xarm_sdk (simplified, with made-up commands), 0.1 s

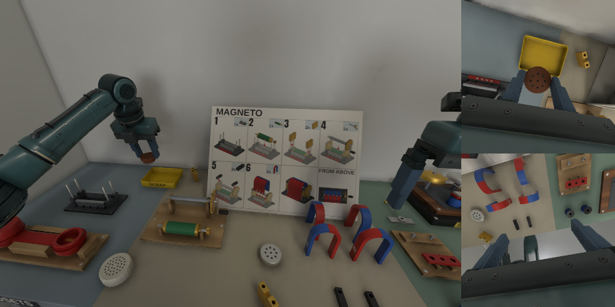R 366 -276 1031, 0 0 -100, 0 -100 0, 110. L 594 327 950, 25 0 -97, 2 -100 1, 45. Base. Camera 119 11 1233, 87 10 -49, 12 -99 0
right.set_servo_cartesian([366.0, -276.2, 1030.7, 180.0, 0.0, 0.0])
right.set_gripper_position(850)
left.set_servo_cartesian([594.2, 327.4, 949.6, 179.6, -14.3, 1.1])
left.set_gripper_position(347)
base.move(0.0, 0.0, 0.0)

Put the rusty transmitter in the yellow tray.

right.set_servo_cartesian([366.1, -275.9, 1030.7, 180.0, 0.0, 0.0])
left.set_servo_cartesian([624.9, 319.9, 913.6, 180.1, -14.7, 1.4])
left.set_gripper_position(270)
base.move(-0.2, 0.1, 0.0)
